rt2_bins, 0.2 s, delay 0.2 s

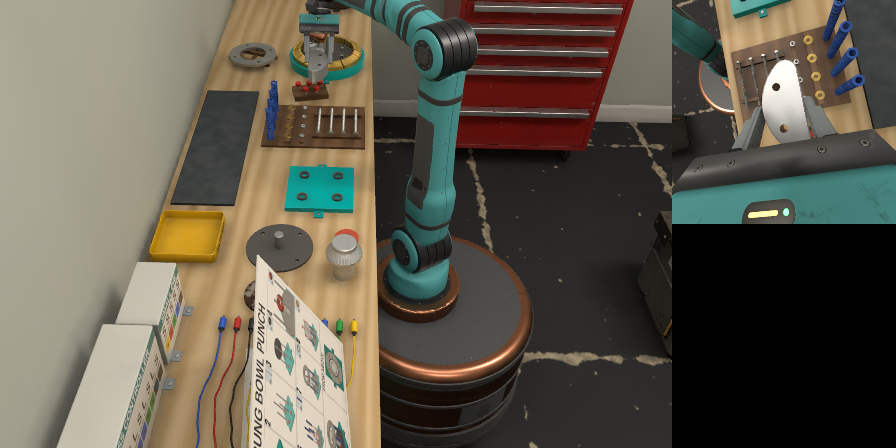R 449 -251 164, -14 53 -84, 96 26 0, 54. Camera -95 1352 1061, 22 -71 -67, -95 -30 1

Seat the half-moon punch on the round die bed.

0 132 84 128 125 127 128 152
